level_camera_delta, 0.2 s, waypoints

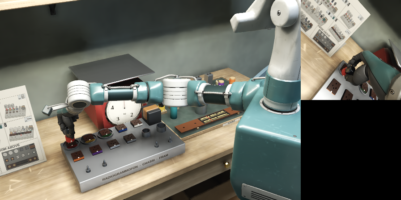R -316 645 923, -1 100 1, -63 -1 78, 22, tips 16 25 125, 24 61 126, 6 61 125, -10 43 56, -22 42 51. Base. Camera 779, -1 49 87, 100 3 0

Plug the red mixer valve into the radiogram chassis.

R500500500500500500485t501512498i499494498m500494497r500500500l501499501 B503499499
